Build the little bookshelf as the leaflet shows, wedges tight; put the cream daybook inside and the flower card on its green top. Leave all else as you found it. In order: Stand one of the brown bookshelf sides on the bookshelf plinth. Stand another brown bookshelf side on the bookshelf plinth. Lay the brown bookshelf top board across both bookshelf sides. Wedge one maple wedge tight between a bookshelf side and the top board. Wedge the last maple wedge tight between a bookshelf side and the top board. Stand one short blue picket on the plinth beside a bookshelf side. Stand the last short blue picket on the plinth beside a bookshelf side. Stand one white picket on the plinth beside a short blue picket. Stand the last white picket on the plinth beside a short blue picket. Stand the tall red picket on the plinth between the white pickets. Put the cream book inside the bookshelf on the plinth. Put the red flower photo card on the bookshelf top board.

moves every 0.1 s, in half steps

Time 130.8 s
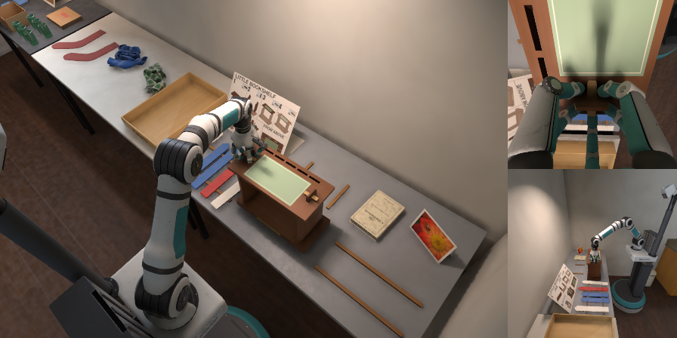C552 R470764474501600500401500512039t500469645i525492645m515521645r484522645l476492645e438660385

R502498496t500519491i477508485m487482486r514481486l521507486
R502496494500500500500t500512494i481508488m492488492l513504492
R502496494i481508489m499496499r514481487l507502497
R502496494
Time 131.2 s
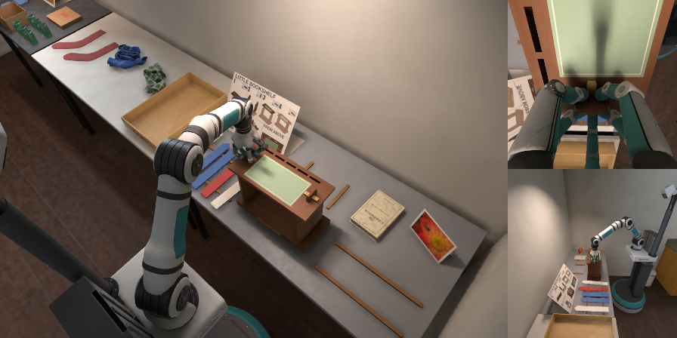C552 R470764473501600500401501512025t500476643i521492643m507510638r485521644l487496639e439660385

R502496494t500511494i482508489r513481487
R502498496
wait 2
Rt500506497i491504495m500498499r507490494l504501498
Rt500500501i499500500m500499500r500499500l501500500
Rt500499500i501500500m500501500r500501500l499500500
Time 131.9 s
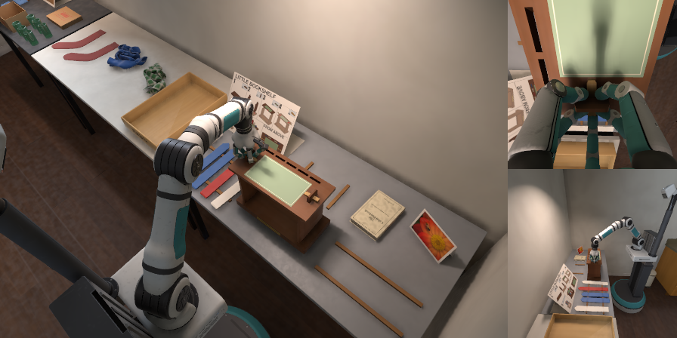C552 R471764473501600500401501512026t500475644i522491643m507511638r485522644l486496639e439660385

R500498496m501501500
R500494496t500500499r500500499
R500488496
R500474498l500499500
R500458498
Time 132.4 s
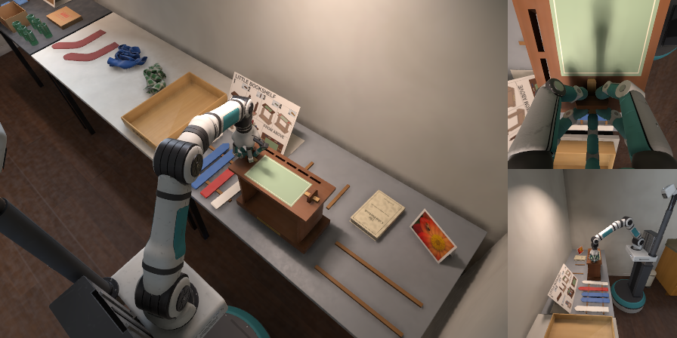C552 R471762473501600500401501512028t500474643i523491644m507512638r485522644l485496639e439659384

R500448496r500499500
R500446496t500499501i502500501m502502502r500500501l497499502
R500456496t500497502i505499502m507508505r498502502l490497504
R500468496t500495503i506499503m509511507r497503502l488496506
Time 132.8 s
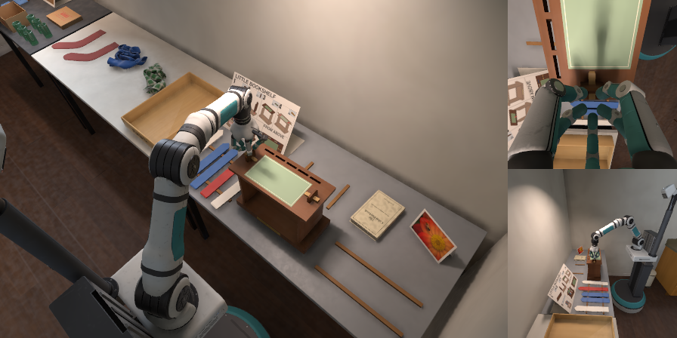C552 R471751473501600500401501512031t500474644i524491644m510514640r484523645l483495641e438657381

R500482498t500495502i506499502m508510506l489496505
Rm505507503r498502501l492497503
Rt500498501i503500501m503504502l495498502
R500498496r499501501
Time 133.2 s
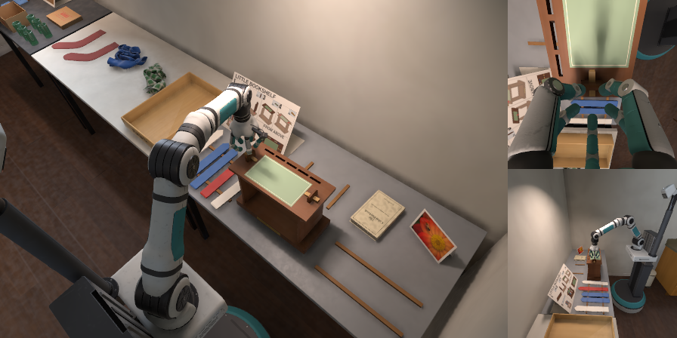C552 R471749473501600500401501512045t500469646i529490646m517524646r482525646l471491646e437656381

hold
Rt500497501i505498502m502503501r498503501l495498502
Rt500483505i517494504m510514505r490514505l483495504
Rt500466505i555482499m520527504r481526504l444482499
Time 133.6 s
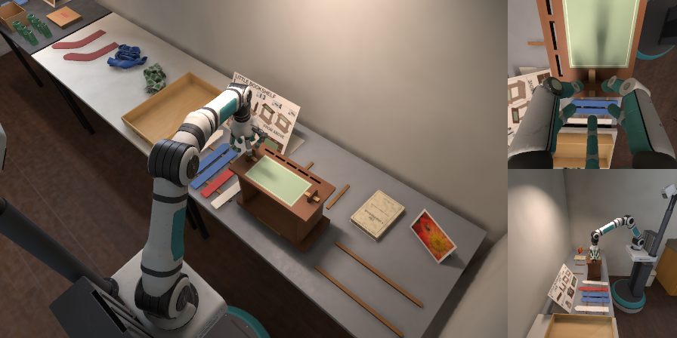C552 R471749473501600500401501511065t500459650i540487650m523532650r476533650l460487650e437656381

Rt500451500i565479491m529540500r472539500l435479491
Rt500459496i557482484m524532497r477532497l444482484
Rm517524495r483524495
Rt500489497i513496491l487496492
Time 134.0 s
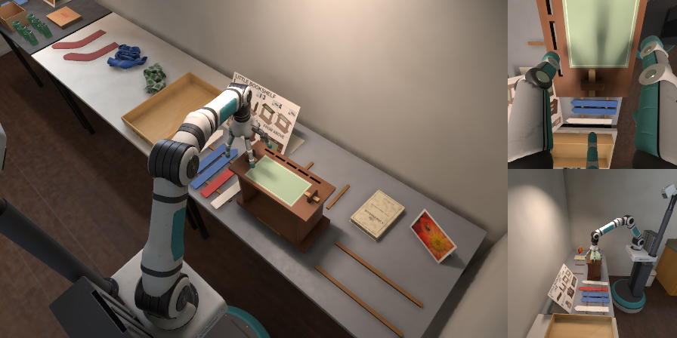C552 R471749473501600500401501511157t500412648i603467637m551570648r450570648l398467637e437656381

Ri512496491m504505498l490497492
Rl492497494
Rt500502500r500500499l493498494
R500492496t500508500m498497500r502497500
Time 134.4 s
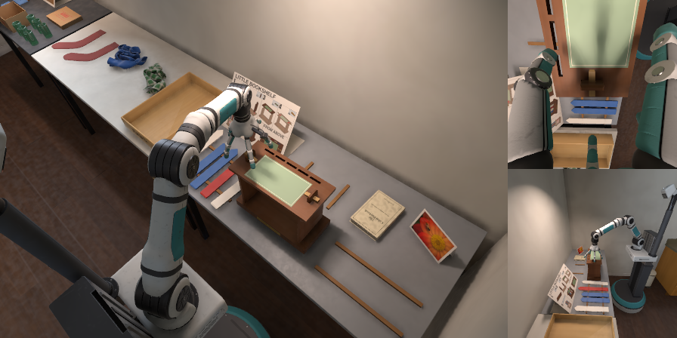C552 R471749473501600500401501511158t500411647i612464630m553572647r448572647l389464630e437656381

R500484496t500511500m495494500r504494500
R500484498t500511500m494492500r505492500
Rt500509500m494492500r506491500
Rt500506500m494492500r506491500
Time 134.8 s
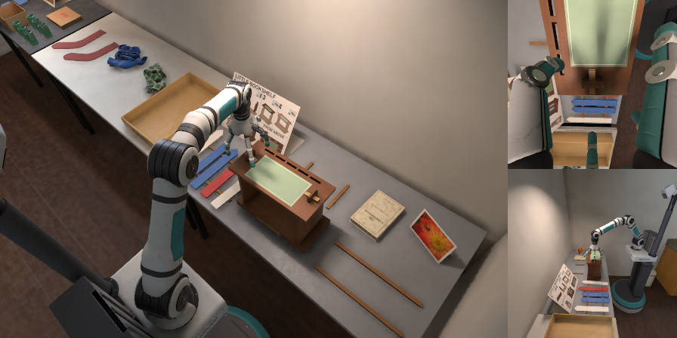C552 R471747473501600500401501512137t500425647i613464629m546563647r454562647l388464629e437656380

Rt500505500m494492500r506491500
R500498496t500504500m494492500r507491500
Rt500505500m494492500r507491500
R500492496t500506500m494491500r507491500
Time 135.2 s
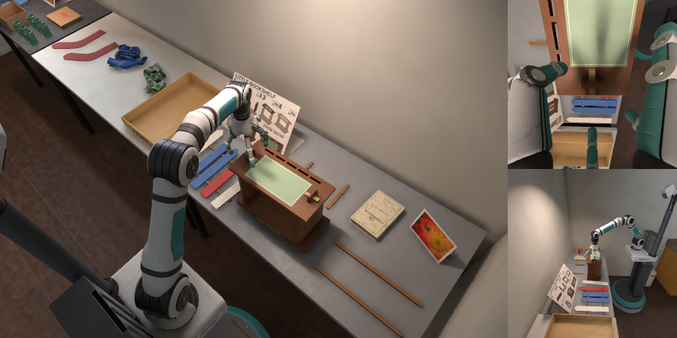C552 R471747473501600500401501511117t500430647i613464629m539553647r462552647l388464629e437656380

R500484496t500507500m494491500r507491500e500488502
R500474496t500508500m494491500r507491500e502476504
R500466496t500508500m493491500r507490500e502468504
R500458496t500508500m493491500r507490500e500464504
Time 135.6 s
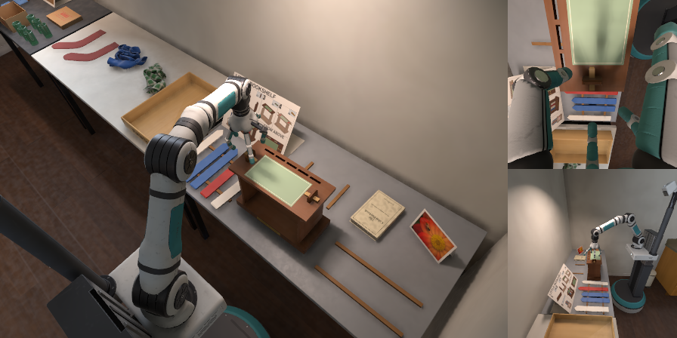C552 R471741473500600500401500511093t500440647i613464629m531543647r470541647l388464629e437651380

R500448498t500508500m493491500r507490500e500460502
R500446498t500508500m493490500r503496500e500460502
R500454496t500509500m496495500r503496500e500462502
R500460496t500510500m497495500r502497500e500464502
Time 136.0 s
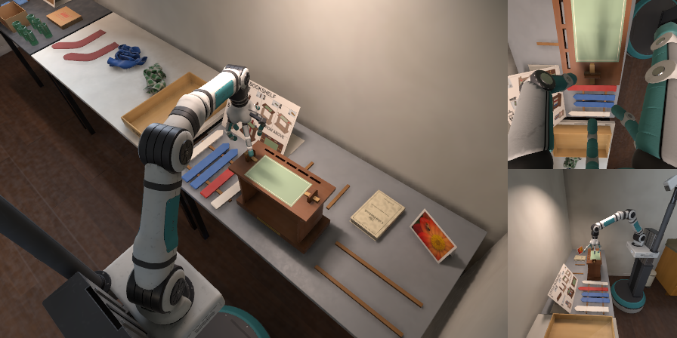C552 R471731473501600500401501511073t500450647i613464629m524534647r475534647l388464629e437642380

R500462496t500511500e502464504
R500458496t500503499m498497499r502497499e502462504
R500456496t500506498i497501503m496495498r504494498l503501503e500462504
R500458498t500504500i500499500m499500500r500499500l500499500e502464504
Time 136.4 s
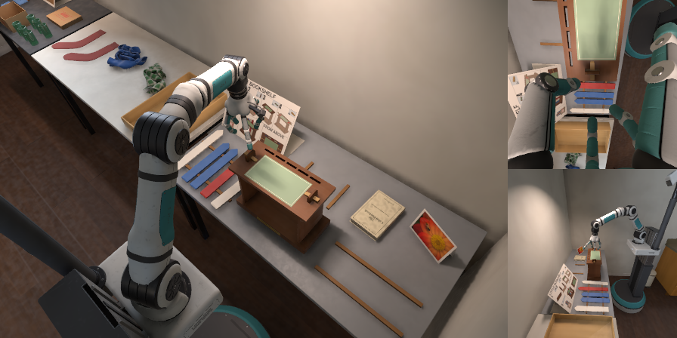C552 R471722473501600500401500512060t500459646i612464630m522529646r478529646l388464630e437633380

R500462498t500504500e502464504
R500460496i501499499m502502501e500462502
R500458496m501501500l499500499e500462502
R500456496r500501500e500462502
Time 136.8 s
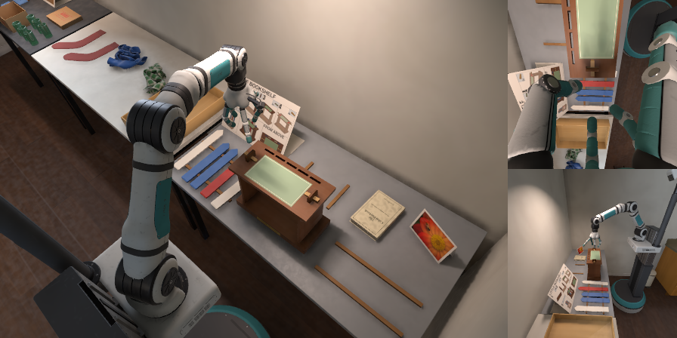C552 R471713473501600500401501511061t500461646i613463629m523531647r477531647l388463629e437624380

R500456496e500462502
R500460496e502462504
R500458496e502462504
R500458496e502462504
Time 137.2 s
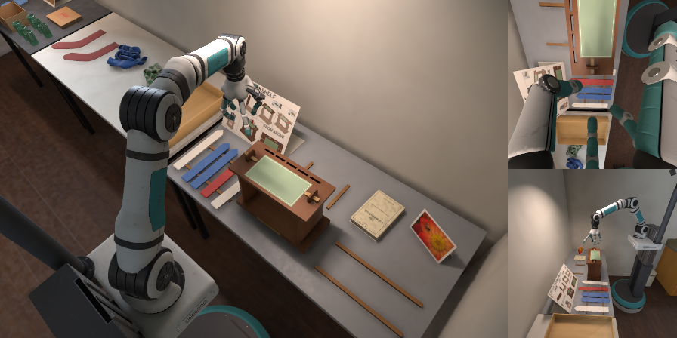C552 R471704473501600500401500511061t500461646i613463629m523531647r477531647l387463629e437615380

R500458496e500462502
R500460496e502464504
R500458496e500464504
R500460496e502464504
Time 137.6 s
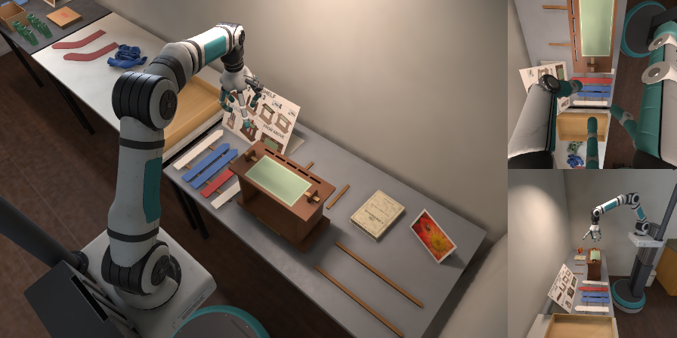C552 R471696473501600500401501512061t500461646i613463629m523531647r477531647l387463629e437607380

R500464496e502464504
R500472496e502466506
R500480496e502478506
hold
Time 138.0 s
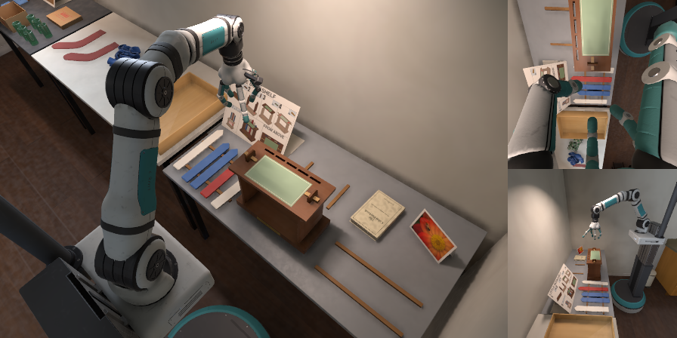C552 R471691473501600500401500511061t500461646i613463629m523531647r477531647l387463629e437599380

hold
hold
hold
hold
hold
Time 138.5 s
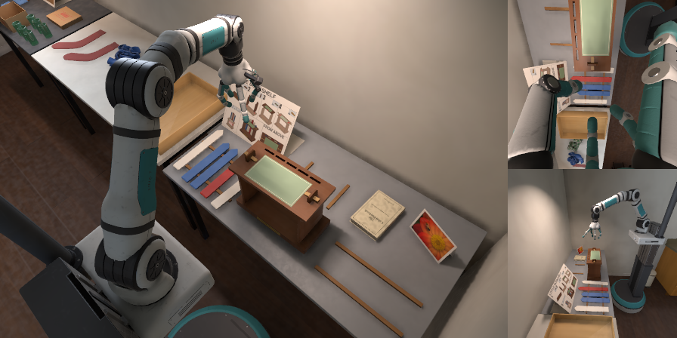C552 R471691473501600500401500511061t500461646i613463629m523531647r477531647l387463629e437599380

B503505500
B508513500
B513522500
B518530500
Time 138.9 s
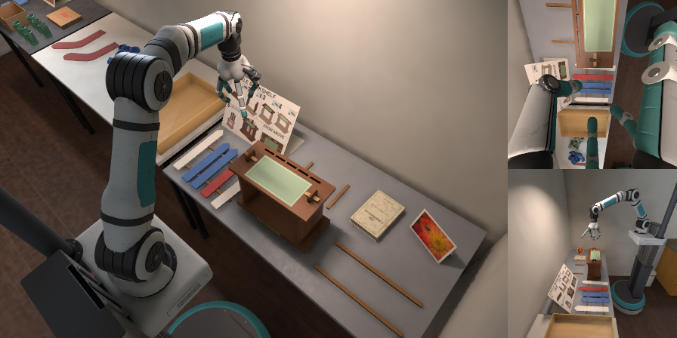C552 R469691480500600500401500512061t500461646i613463629m523531647r477531647l387463629e436600386

B523538500
B527544500
B530549500
B532553499
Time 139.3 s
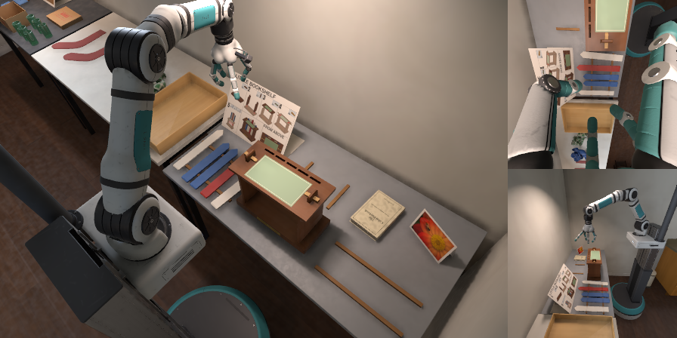C552 R462691503500600500401500512061t500461646i613463629m523531647r477531647l387463629e430600408

B534556499
B535557500
B534556500
B532554500
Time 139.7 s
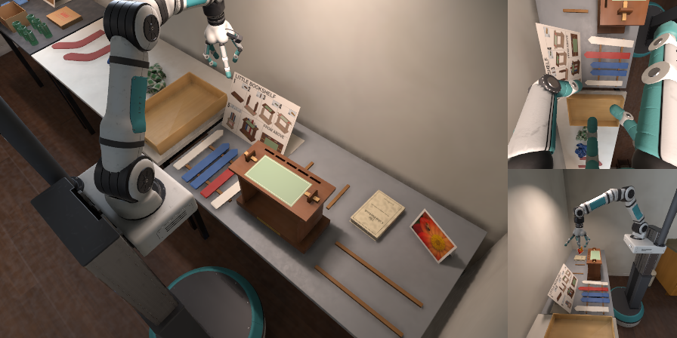C552 R454691532501600500401501512061t500461646i613463629m523531647r477531647l387463629e422599435

B530550500
B528545500
B524539500
B520532500
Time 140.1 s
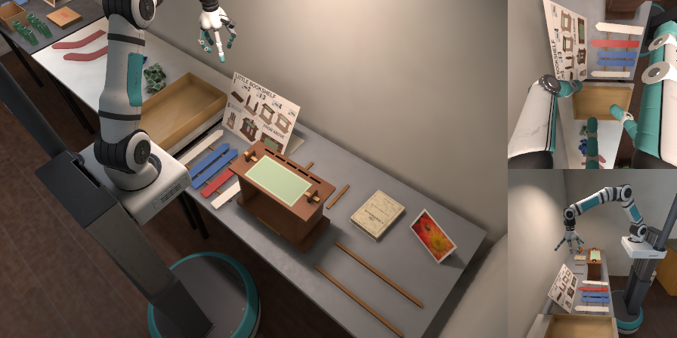C552 R449691553501600500401501512061t500461646i613463629m523531647r477531647l387463629e415599458

B515524500
B509516500
hold
hold
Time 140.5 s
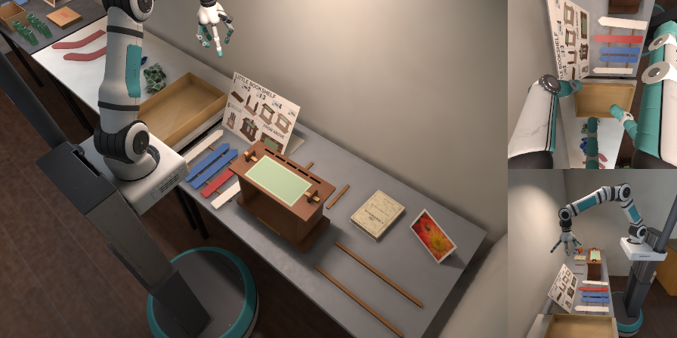C552 R447691559501600500401501512061t500461646i613463629m523531647r477531647l387463629e413599466

hold
hold
hold
hold
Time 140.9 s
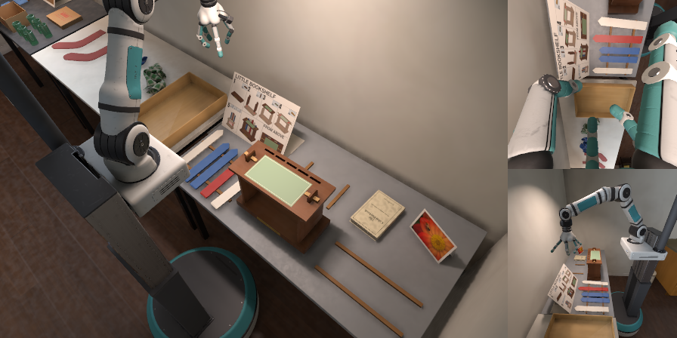C552 R447691559500600500401500512061t500461646i613463629m523531647r477531647l387463629e413599466

hold
hold
hold
hold
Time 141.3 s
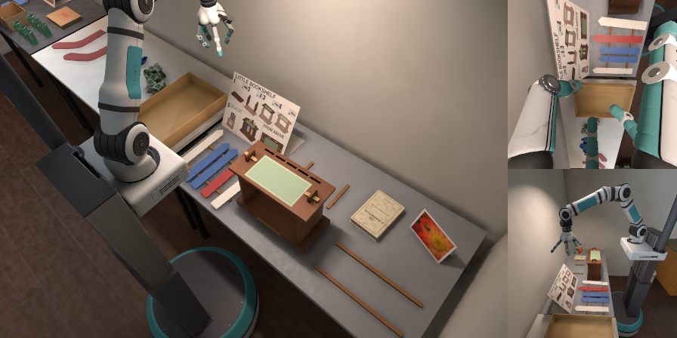C552 R447691559501600500401500512061t500461646i613463629m523531647r477531647l387463629e413599466

R498506496504502498500
R498516494510504496500
R496532490518508494500
R494550488528512493500
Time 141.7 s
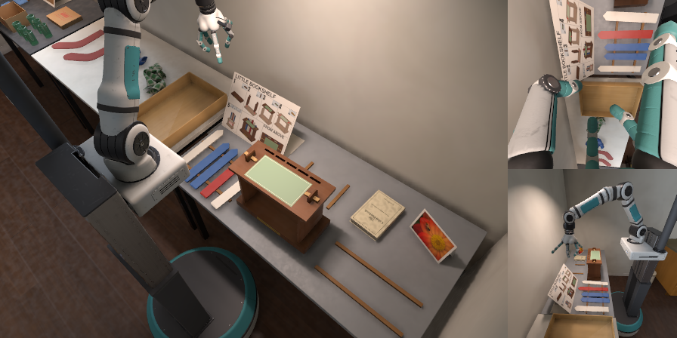C552 R446697558504599510401502516061t500461646i613463629m523531647r477531647l387463629e412597463

R490572486536516491500r500499500
R490586484542520491500
R488594484544522493500
R488596484546522495500
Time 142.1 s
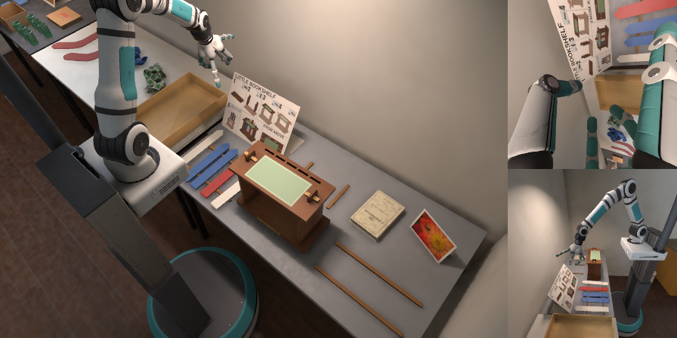C552 R444716557514591538405501532061t500461646i613463629m523531647r477531647l387463629e410593458

R488604484544522499500
R488614482540524501500
R488620482534524503500
R488620484526524507500
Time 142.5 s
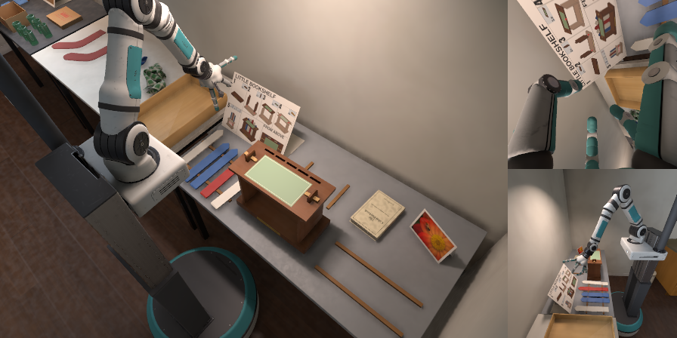C552 R442741554521578559412489547061t500461646i613463629m523531647r477530647l387463629e412601468

R488620484516524510500
R486620484508522514500
R486620486498522518500
R488618486486522522500
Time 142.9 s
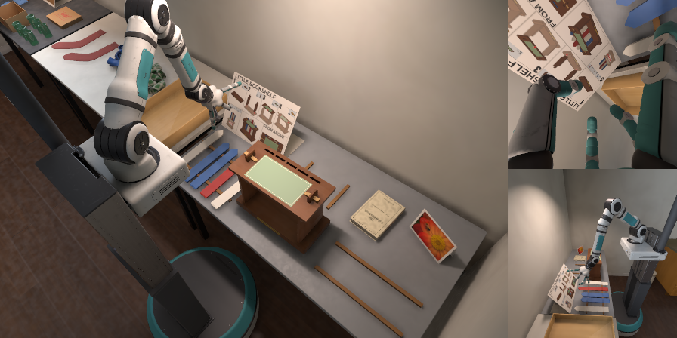C552 R439768552522580556424478561061t500461646i613463629m523531647r477530647l387463629e415619484

R490616486475522526500
R490616488469522531500
R492592490471516525500
R496548492482508514500
